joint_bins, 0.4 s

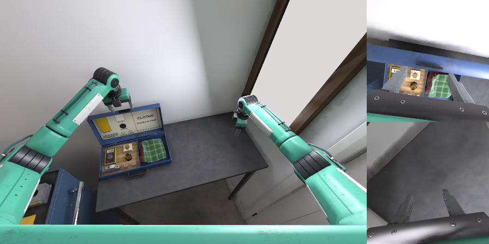R joints 45 27 -45 61 46 -86 123, 693 -310 107, 0 0 -100, -97 24 0, 60. L joints 49 35 -42 85 46 -96 44, 700 310 271, 21 5 -98, 26 -96 1, 83. Torso joints 842. Base. Head 0 49. Camera 134 0 830, 65 0 -76, 0 -100 0

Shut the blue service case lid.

128 128 128 129 128 128 128 138 126 125 126 116 124 138 123 191 128 128 128 128 128 128
